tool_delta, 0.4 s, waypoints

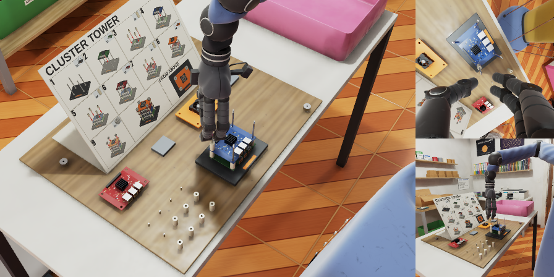R 1 938 780, -8 98 -20, 23 -18 -96, 27, tips 0 -25 177, 15 25 178, -15 22 178. Camera 1088, 0 78 62, 100 0 0

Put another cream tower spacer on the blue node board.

R426591587500500514502t500499500i500501500m500503500
